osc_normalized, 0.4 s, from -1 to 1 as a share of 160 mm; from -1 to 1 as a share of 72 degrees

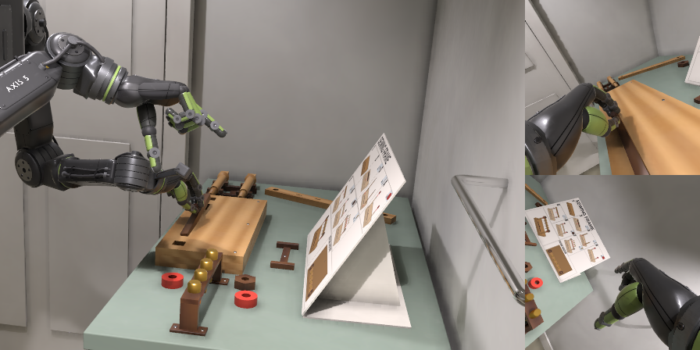R 502 -150 311, 54 -8 -84, 74 52 43, 72, tips 15 -12 123, 15 105 124, 6 43 75, -10 40 66, -22 39 60. L 419 295 72, 37 40 -84, -9 -88 -47, 5, tips 15 -38 123, 24 -57 125, 6 -59 125, -10 -43 55, -22 -42 51. Base. Camera 736 -1163 547, -11 96 -25, 99 13 7

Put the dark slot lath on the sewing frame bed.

[0.000, 0.000, 0.000, 0.000, 0.000, 0.000, -0.49, 0.000, 0.000, 0.000, 0.000, 0.000, 0.000, 0.000, 0.000, 0.000, 0.000, 0.000, 0.000, 0.000, 0.000, 0.000, 0.003, 0.003, -0.036, -0.032, 0.001, 0.001, 1.00, 0.000, 0.000, 0.000, 0.000, 0.000, 0.000, 0.000, 0.000, 0.000, 0.000, 0.000, 0.000, 0.000, 0.000, 0.000, 0.000, 0.000, 0.000]
